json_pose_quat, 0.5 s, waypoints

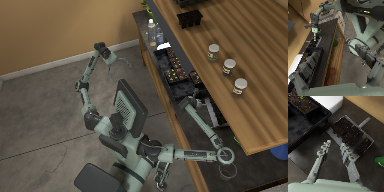R 540 -305 133, 67 -20 -72, -28 -96 1, 35. L 412 181 320, -24 -81 -54, -87 42 -25, 116. Camera -306 -531 1301, 49 40 -77, 50 -86 -12
{"right": {"position": [0.540, -0.305, 0.133], "rotation": [0.057, 0.917, -0.129, 0.373], "gripper": 0.035}, "left": {"position": [0.412, 0.181, 0.320], "rotation": [0.338, 0.412, -0.773, 0.344], "gripper": 0.116}}

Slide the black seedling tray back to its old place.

{"right": {"position": [0.545, -0.186, 0.151], "rotation": [-0.053, 0.917, 0.140, 0.369]}}
